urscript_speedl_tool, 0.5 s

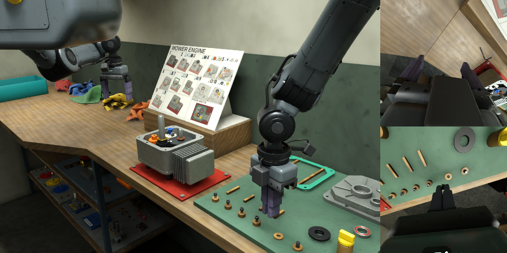R 165 435 635, 0 100 0, 51 0 -86, 7. L -303 328 1286, 0 100 0, 94 0 -35, 94. Base. Camera 521, -1 34 94, 100 4 0

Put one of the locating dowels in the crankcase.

speedl(in_tool([-0.058, -0.245, -0.069, 0.00, 0.00, 0.00]), a=5) # right
rq_move(255) # right
speedl(in_tool([0.000, 0.000, 0.000, 0.00, 0.00, 0.00]), a=5) # left
rq_move(0) # left
set_base([0.000, 0.000, 0.000])
